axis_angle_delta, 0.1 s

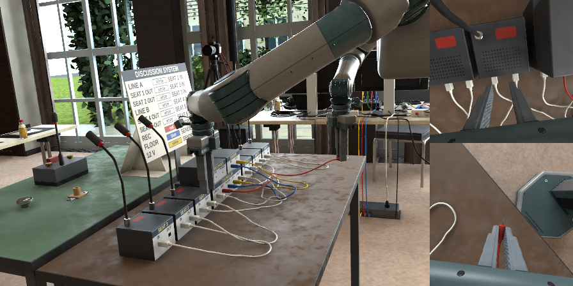R 281 -301 76, 1 0 -100, -64 76 0, 12. L 605 201 104, 0 0 -100, -1 -100 0, 34. Base. Camera 46 1338 516, 41 -89 -21, -91 -40 -8

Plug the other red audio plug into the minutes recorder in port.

right position: 1.2 2.0 2.0; rotation: 0.01 0.02 -1.00 25.1; gripper: 0.0
left position: -0.1 6.1 3.6; rotation: 0.04 0.99 -0.11 0.2
base: 0.0 0.0 0.0
